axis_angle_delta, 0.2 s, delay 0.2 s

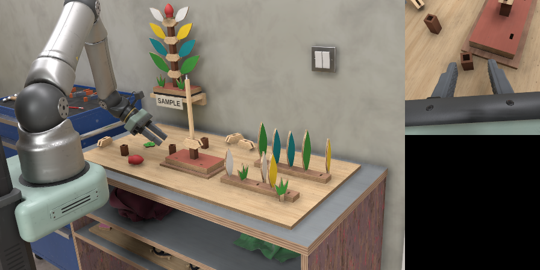R 523 140 74, 33 -69 -64, -90 -43 0, 44. Base. Camera -467 -944 593, 70 63 -33, 65 -76 -8

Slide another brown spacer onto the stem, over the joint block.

position: 0.1 1.3 -0.5; rotation: 0.00 0.00 1.00 3.0
